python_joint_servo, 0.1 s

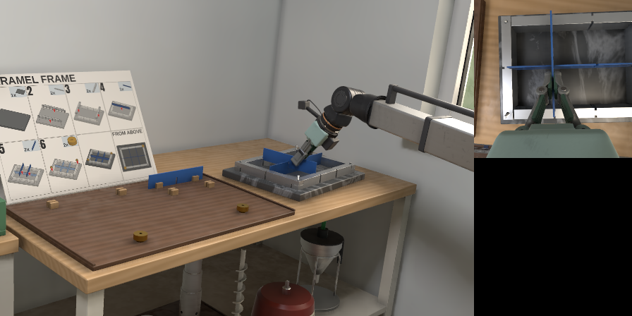R joints 10 94 139 147 10 -60 162, 913 -117 71, 57 5 -82, 10 -99 1, 2. Torso joints 578. Base. Camera -150 1242 521, 67 -70 -26, -70 -70 9
arm.servo_j([0.174, 1.636, 0.139, 0.147, 0.178, -1.046, 2.819])
arm.gripper.move(0.002)
torso.move(0.578)
base.move(0.000, 0.000, 0.000)

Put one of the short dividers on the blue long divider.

arm.servo_j([0.176, 1.635, 0.138, 0.146, 0.182, -1.052, 2.818])
arm.gripper.move(0.000)
